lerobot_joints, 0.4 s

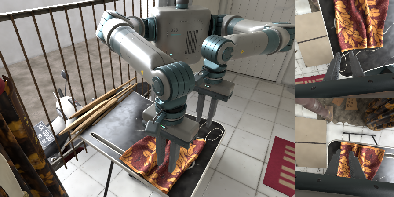R joints 108 20 -122 49 119 -83 70, 792 -261 876, -1 0 -100, -74 -67 1, 26. L joints 98 2 -89 73 97 -93 24, 638 -86 876, 0 0 -100, -74 -67 0, 26. Torso joints 539. Camera 1138 -371 1329, -82 14 -55, 17 99 -1
{"right_j1.pos": 107.9, "right_j2.pos": 20.3, "right_j3.pos": -121.7, "right_j4.pos": 49.3, "right_j5.pos": 119.1, "right_j6.pos": -83.1, "right_j7.pos": 70.3, "right_grip.pos": 20, "left_j1.pos": 97.9, "left_j2.pos": 2.2, "left_j3.pos": -89.1, "left_j4.pos": 73.3, "left_j5.pos": 97.1, "left_j6.pos": -93.3, "left_j7.pos": 23.6, "left_grip.pos": 21, "t1.pos": 539.1}

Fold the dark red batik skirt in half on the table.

{"right_j1.pos": 101.8, "right_j2.pos": 19.3, "right_j3.pos": -121.9, "right_j4.pos": 48.9, "right_j5.pos": 116.9, "right_j6.pos": -76.9, "right_j7.pos": 71.8, "right_grip.pos": 20, "left_j1.pos": 91.9, "left_j2.pos": 2.8, "left_j3.pos": -92.1, "left_j4.pos": 72.6, "left_j5.pos": 92.2, "left_j6.pos": -88.4, "left_j7.pos": 21.5, "left_grip.pos": 21, "t1.pos": 538.6}
